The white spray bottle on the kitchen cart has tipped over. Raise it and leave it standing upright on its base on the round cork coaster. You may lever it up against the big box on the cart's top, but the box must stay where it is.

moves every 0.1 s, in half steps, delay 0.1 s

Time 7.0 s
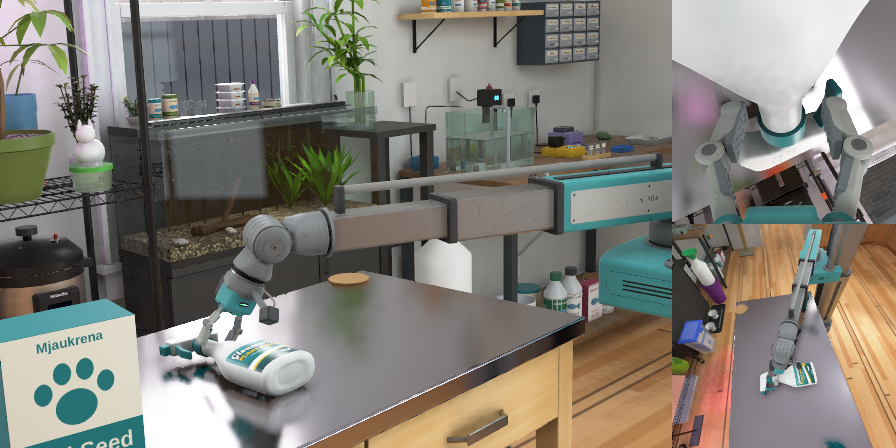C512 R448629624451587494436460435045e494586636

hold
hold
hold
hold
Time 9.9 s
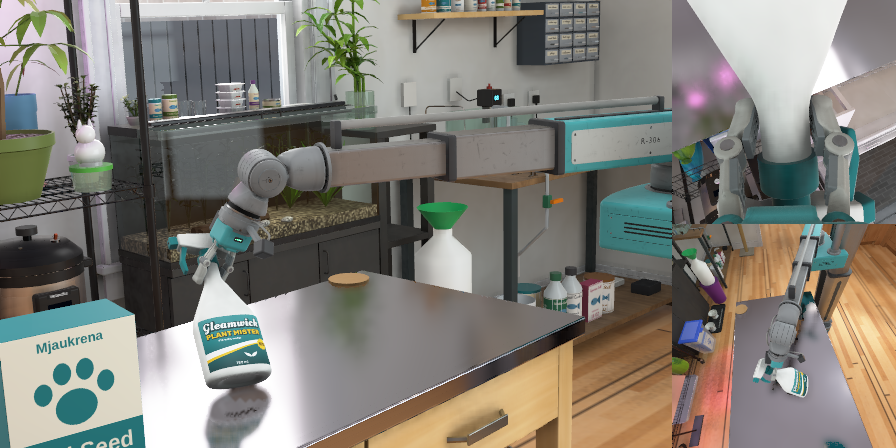C512 R447599623451587494436460435029e494556636

hold
R497498498504502501500
R490498493513506502500
R485498490523510502500
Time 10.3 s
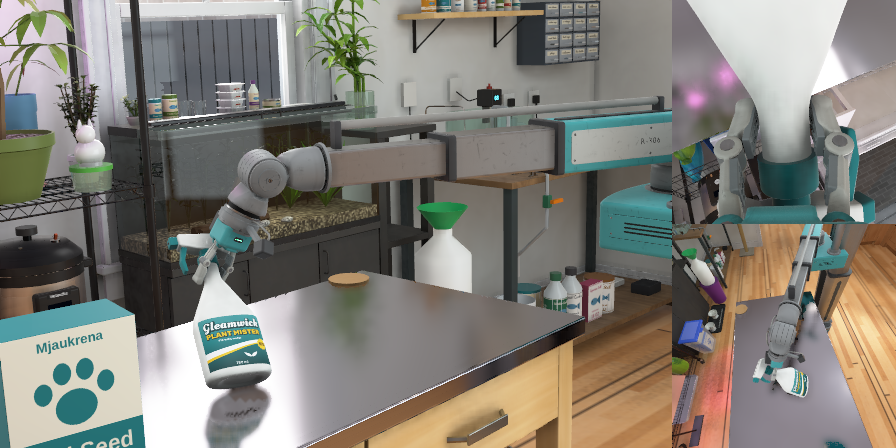C512 R447599623451587497435461435029e493556633

R485494487529514501500
R487490484533514501500
R492486480535516503500
R498482474535516503500
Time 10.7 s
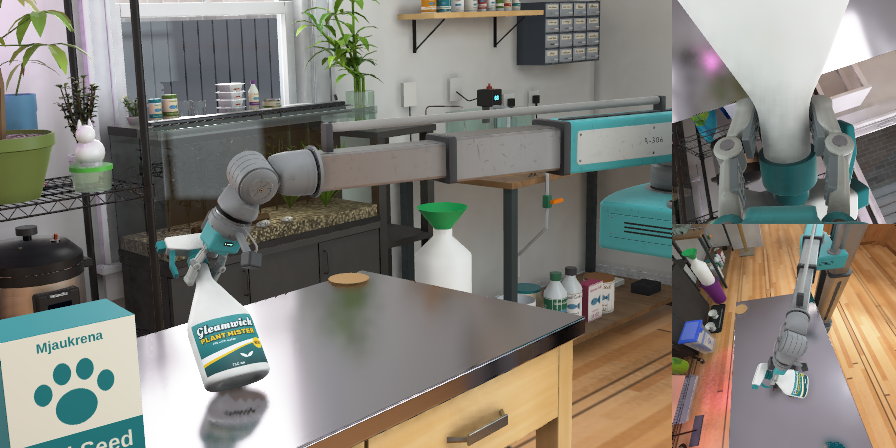C512 R444598620451585520429475434029e489556619

R503480468535516503500
R509476460536516501500
R516472450534516500500
R524472438532514500500
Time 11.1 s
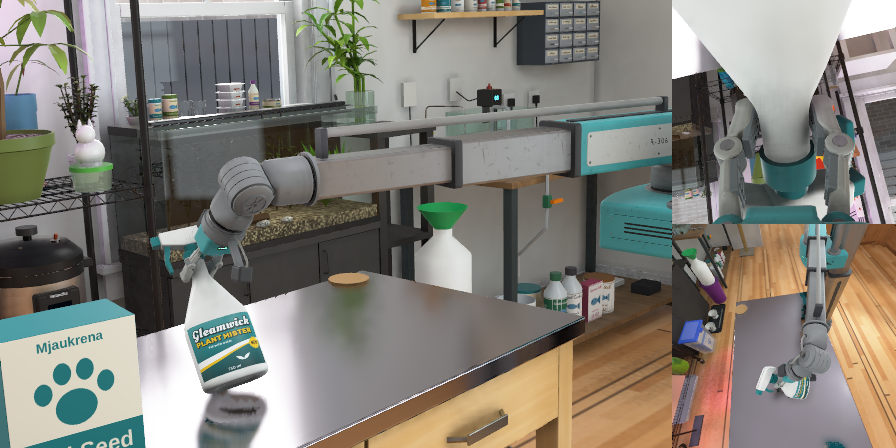C512 R445593613453575547422490438029e488556600

R529474435526512501500
R529478452518508503500
R529480476512504504500
R537476514514500508500
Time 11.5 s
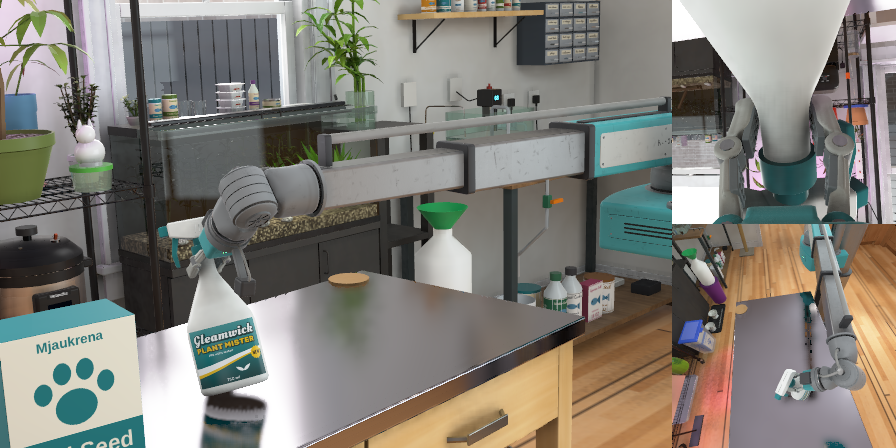C512 R450588601456565562418499443029e492556585

R544466541519498511500
R549462566521498515500
R547458582521496515500
R547466594518496513500
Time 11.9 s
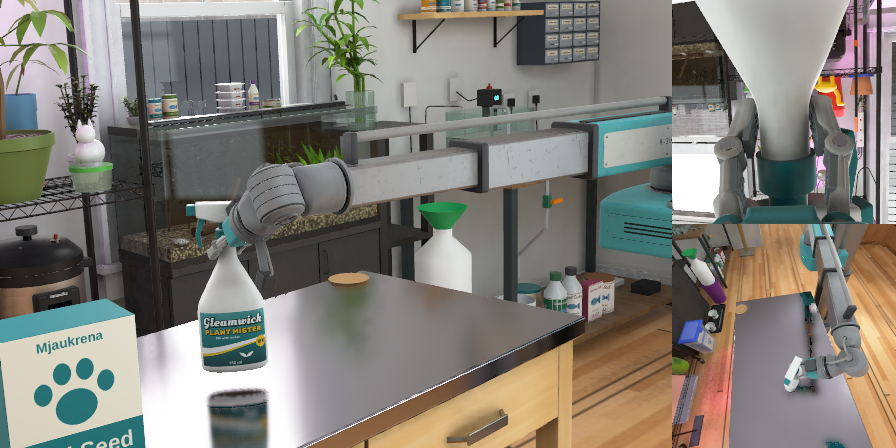C512 R459581611450551570418499442029e505556594

R544476597511496508500
R541488598505496503500
R539494601502496501500
R538496602502496501500
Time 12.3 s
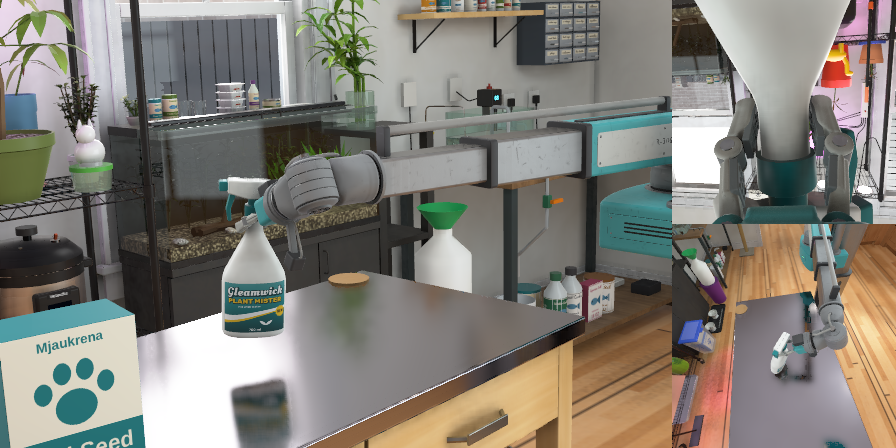C512 R468578632445543572420499439029e516556614

R536496601500496500500
R536498601501496498500
R535498603501496498500
R534498602500496500500
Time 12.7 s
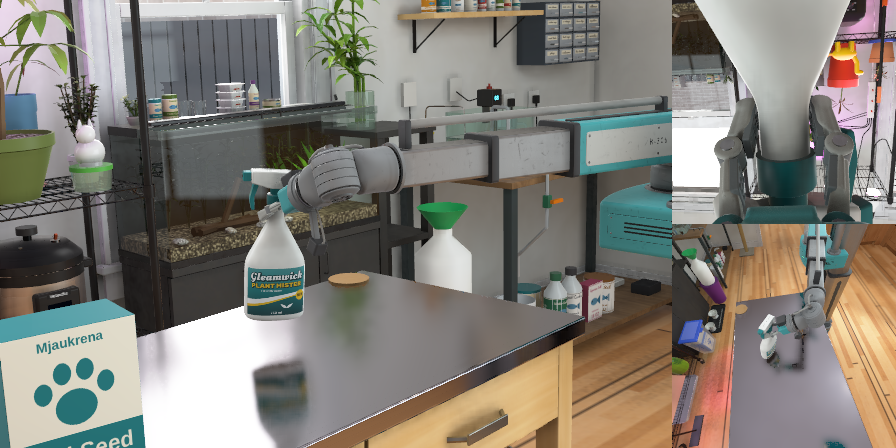C512 R475578655443543570422500437029e525556635

R534496602
R534496602500496500500
R532498603500496500500
R534498605502496501500
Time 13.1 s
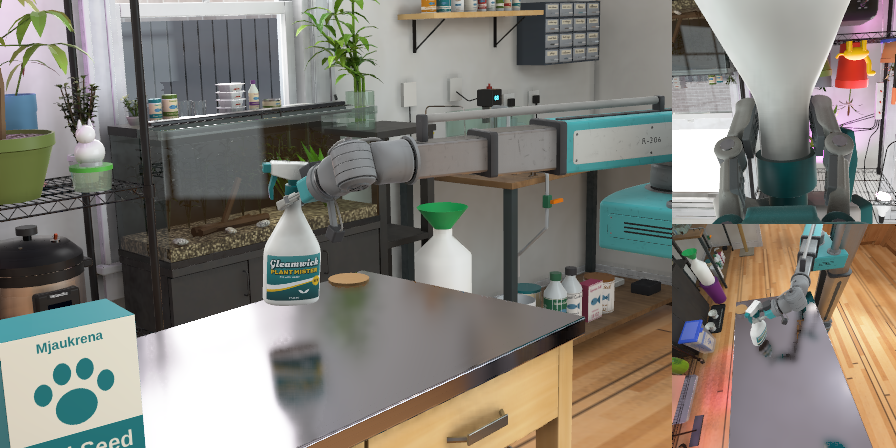C512 R481577677441543568425500434029e534556656

R534498602502496501500
R534498602500496500500
R534498602500496500500
R534496602502496501500
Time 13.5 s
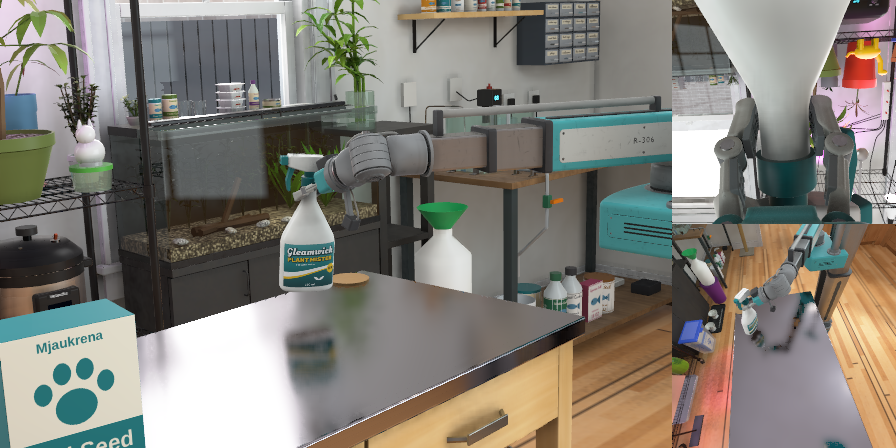C512 R488577699439543566427499432029e542556677

R534498602500496500500
R534500602500496497500
R535504600498496496500
R535512600495496494500
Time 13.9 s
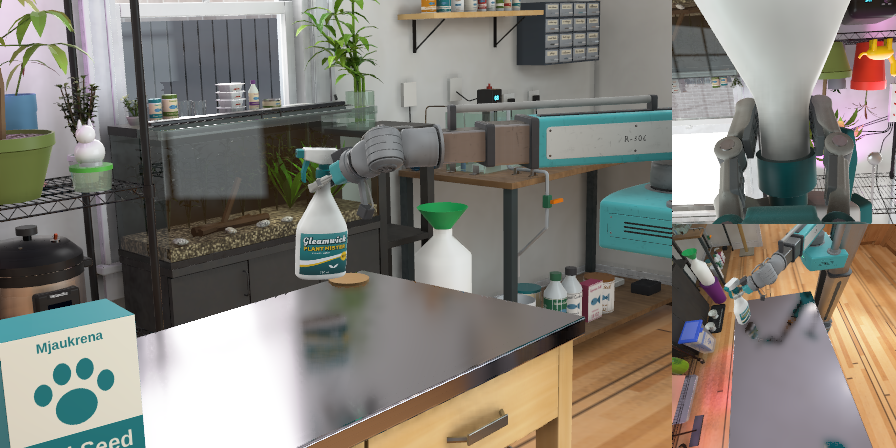C512 R494578722437544564429500430029e550556697

R536518599491496491500
R534516590491498491500
R531512578495498494500
R523508558495498497500
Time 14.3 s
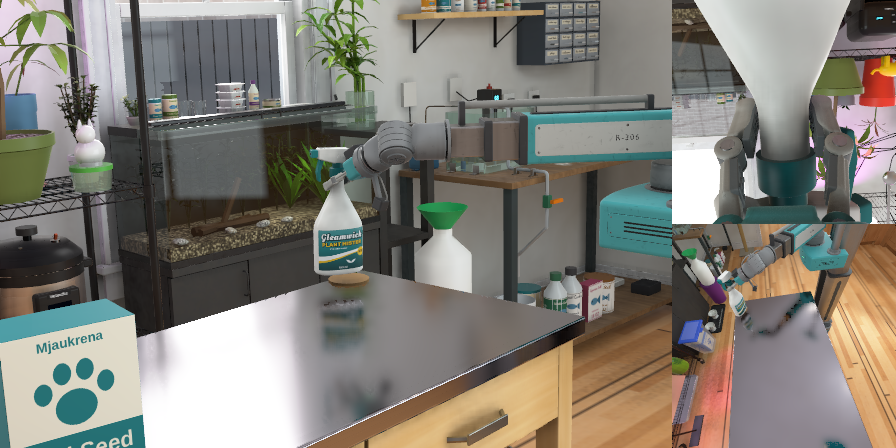C512 R501581742438551559431500428029e556556715

R517504539498498499500
R509500519
hold
hold
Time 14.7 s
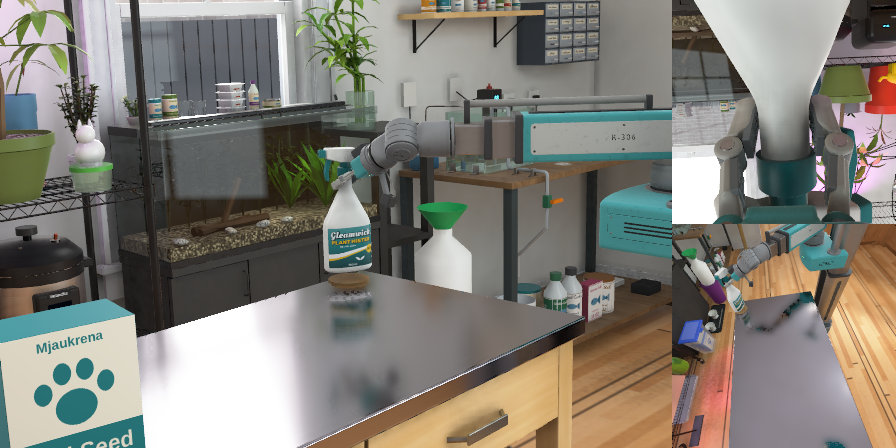C512 R503582750438553558432500427029e558556720

hold
hold
R501508498e501512498
R501520498e501526498
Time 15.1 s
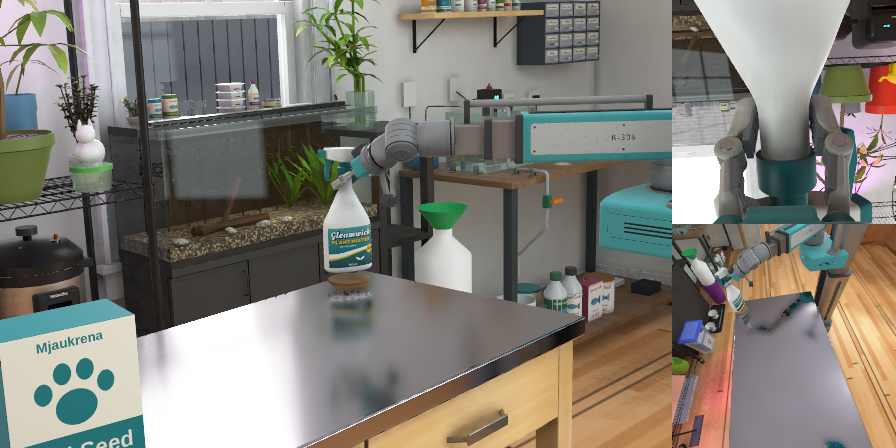C512 R503583750438553558432500427029e558557720

R501528498e501534498
R503524500e501528498
Re500516500
R503502500
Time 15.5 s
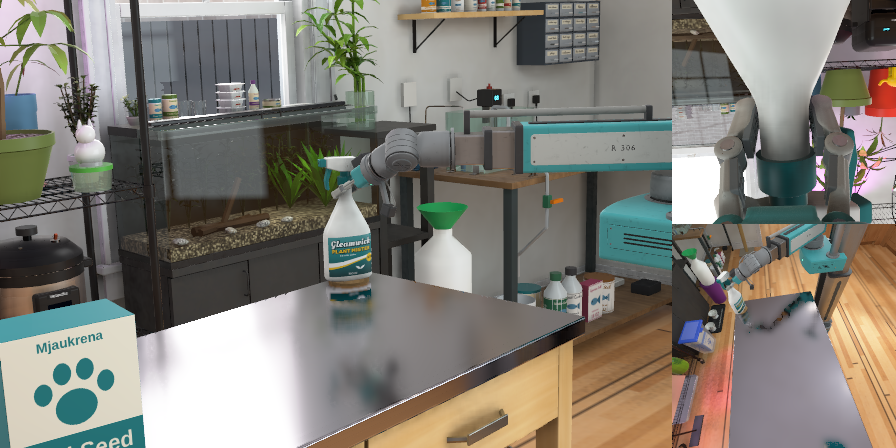C512 R504587750437552558432499427029e558562720

hold
hold
R500502500501500498519
R500506500
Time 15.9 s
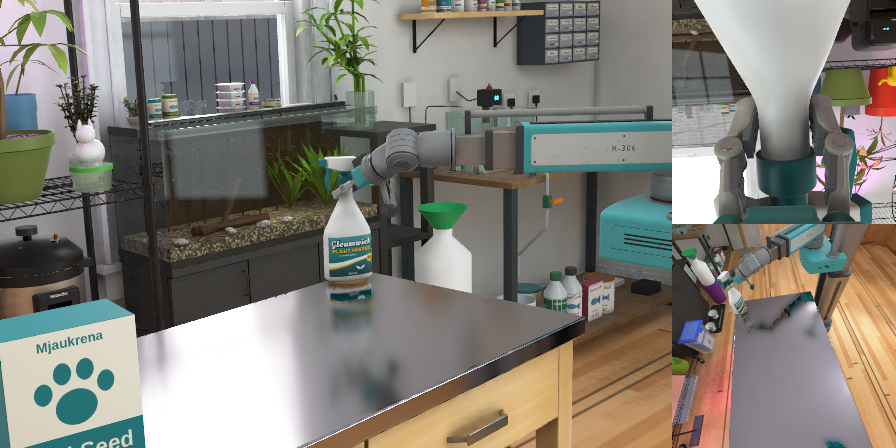C512 R504587750438552558432500427030e558562720

hold
hold
R500498500
hold
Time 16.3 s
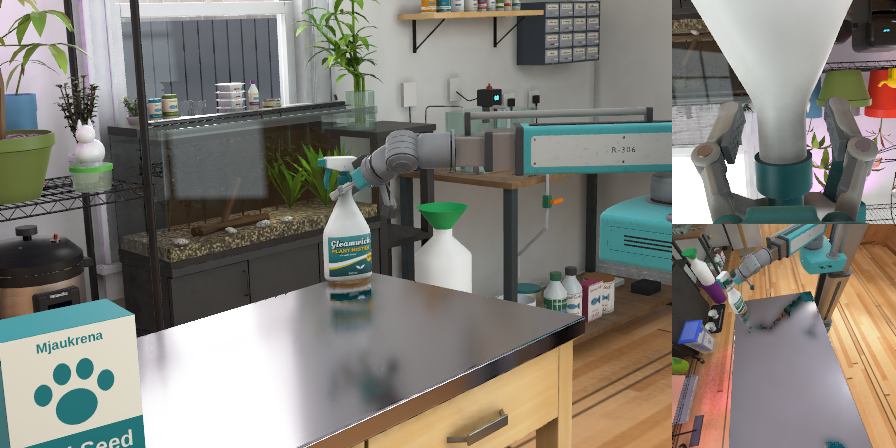C512 R503588750438552558432500427048e558562719

hold
R511500491
R528500474500500500522
R544506458495500497500
R553520449490500490500
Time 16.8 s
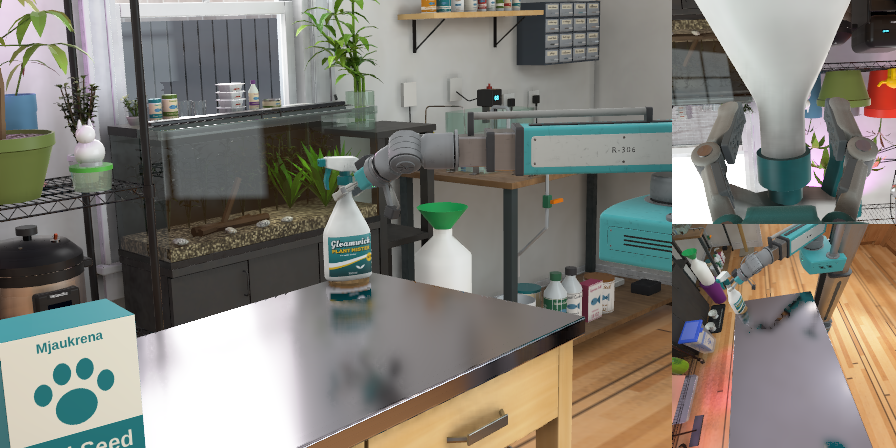C512 R507588746438553558432500427050e563562716

R557532447483500483500
R557540447479500478500
R552542451477500474500
R545540456477500474500
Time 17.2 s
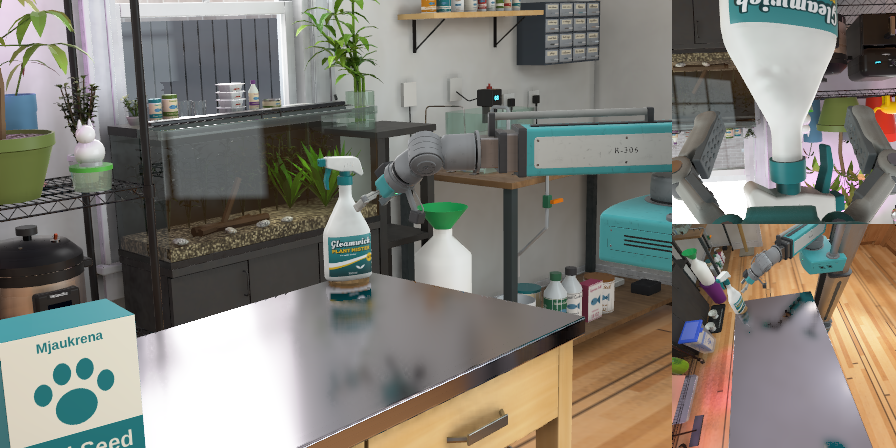C512 R520595735446567551432500427070e571562710

R534532465481500479500
R524524476486500485500
R515514486491500491500
R506506495495500497500
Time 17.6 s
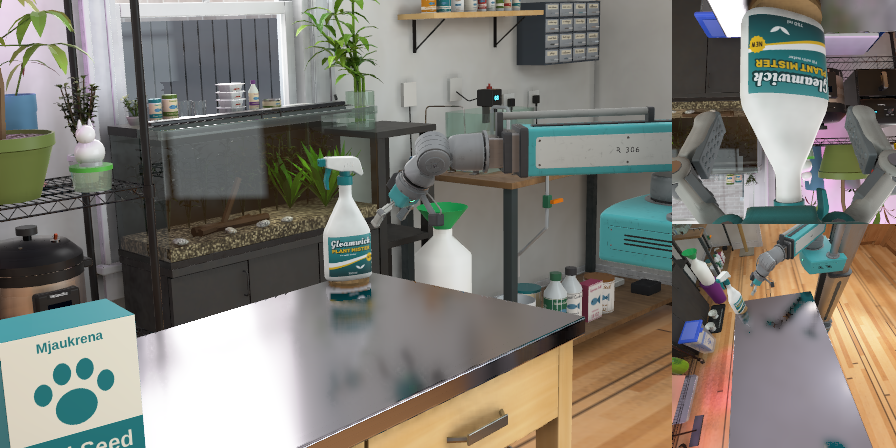C512 R526601728456579542432501427070e573562708

hold
hold
hold
hold
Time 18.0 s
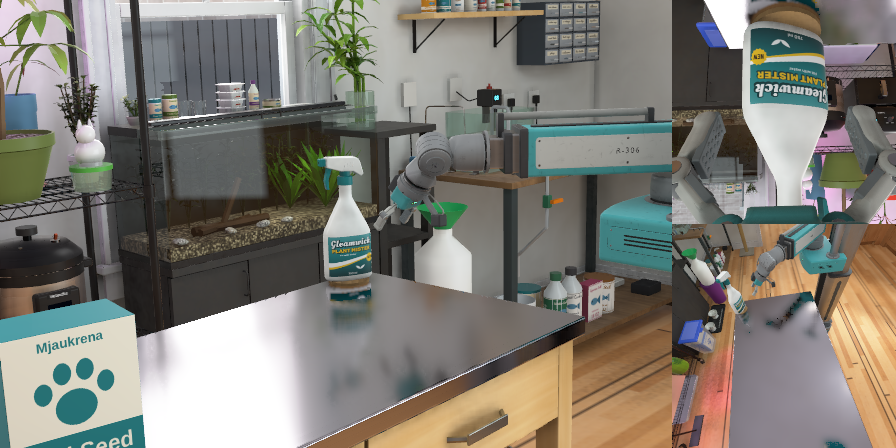C512 R527601728456580541432500427070e573562709

hold
hold
hold
hold
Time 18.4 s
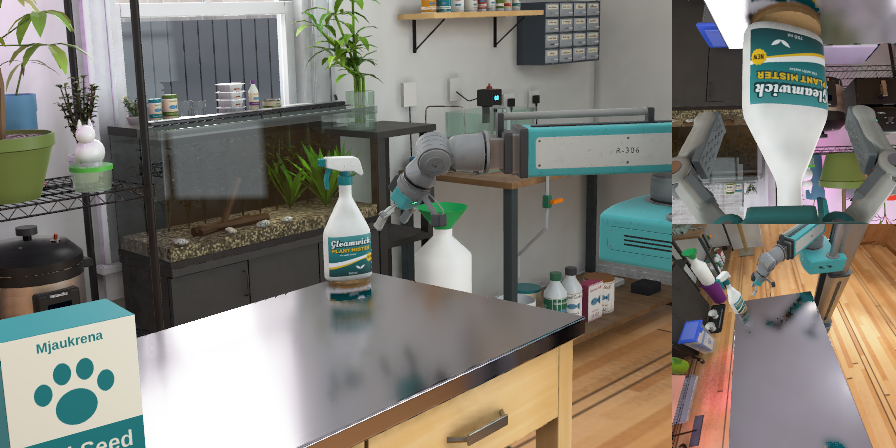C512 R527601728456580541432500427070e573562709

hold
hold
hold
hold
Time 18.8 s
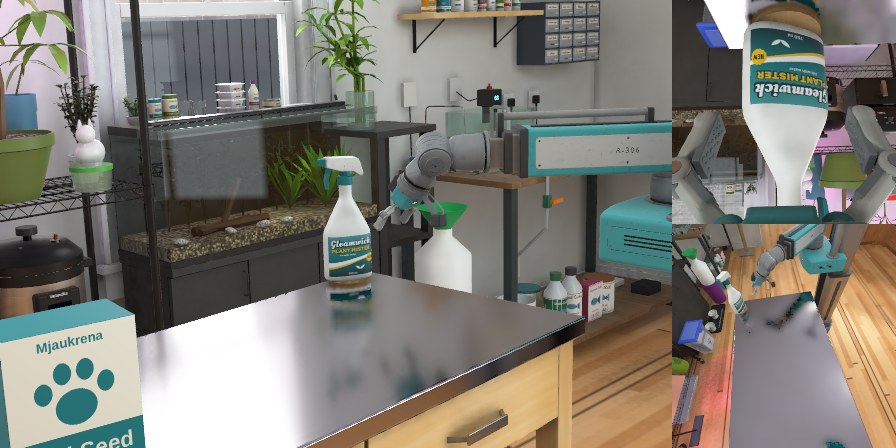C512 R527601728456580541432500427070e573562709

done
